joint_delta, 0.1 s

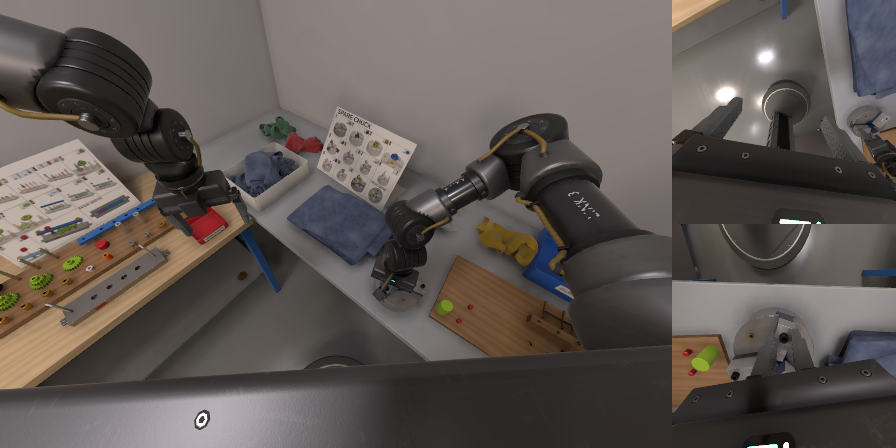R joints 87 19 -128 122 -57 -22 -144, 364 -172 110, 0 0 -100, 48 88 0, 21. L joints 129 32 -127 128 -59 18 -167, 431 238 369, 0 0 -100, 22 -97 0, 110. Torso joints 922. Base. Camera 124 -4 759, 60 -3 -80, -6 -100 0

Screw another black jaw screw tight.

R503501493500508500307479 L500499500500500500500500 B500500500
